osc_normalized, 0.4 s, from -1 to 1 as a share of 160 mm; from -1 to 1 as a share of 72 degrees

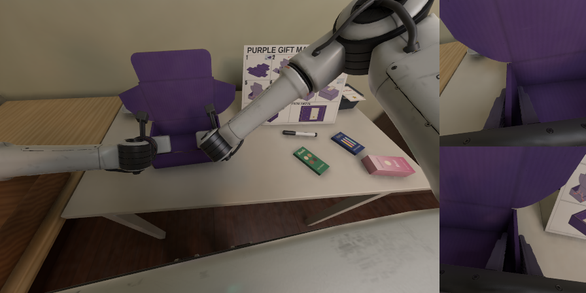R 544 -93 812, 76 -18 -63, -16 -98 9, 24. L 559 158 808, 77 10 -63, 4 -99 -10, 22. Base. Camera 139 -15 1236, 61 -12 -78, -19 -98 0

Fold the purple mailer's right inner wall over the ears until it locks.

[0.011, 0.001, -0.045, 0.000, -0.016, -0.003, 0.71, 0.000, 0.000, 0.000, 0.000, 0.000, 0.000, 0.72, 0.000, 0.000, 0.000]
